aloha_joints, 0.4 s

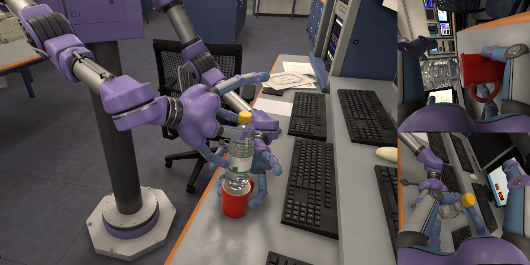R joints 66 -21 19 86 -89 29, 725 256 295, -7 92 -37, 100 7 0, 20, tips 0 -20 177, 115 0 177, 0 19 178, -116 0 177. L joints 18 19 59 123 -69 -33, 725 258 89, 63 -75 -17, -62 -36 -70, 186, tips 0 66 177, 89 0 179, 0 -140 161, -64 1 179. Camera 1196 -50 621, -78 32 -54, 38 93 0
[0.311, 0.339, 1.037, 2.145, -1.206, -0.578, 0.95, 0.000, 0.066, 0.177, 0.089, 0.000, 0.179, 0.000, -0.140, 0.161, -0.064, 0.001, 0.179, 1.144, -0.359, 0.339, 1.497, -1.546, 0.501, 0.10, 0.000, -0.020, 0.177, 0.115, 0.000, 0.177, 0.000, 0.019, 0.178, -0.116, 0.000, 0.177]

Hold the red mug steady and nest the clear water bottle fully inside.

[0.312, 0.339, 1.037, 2.145, -1.206, -0.578, 0.94, 0.000, 0.063, 0.177, 0.090, 0.000, 0.179, 0.000, -0.139, 0.161, -0.062, 0.004, 0.179, 1.139, -0.360, 0.349, 1.494, -1.546, 0.506, 0.03, 0.000, 0.001, 0.164, 0.115, 0.000, 0.177, 0.002, -0.014, 0.155, -0.116, 0.000, 0.177]
